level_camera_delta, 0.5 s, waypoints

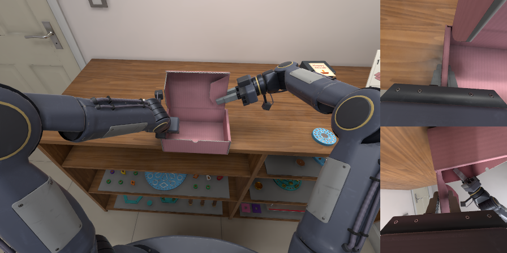R 104 421 513, -90 44 3, -9 -11 -99, 20. L -87 523 456, 4 85 52, 100 -1 -7, 9. Base. Camera 549, 0 74 67, 100 0 0

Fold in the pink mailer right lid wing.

R497502511490500501480 L500509500501500501491 B500500500
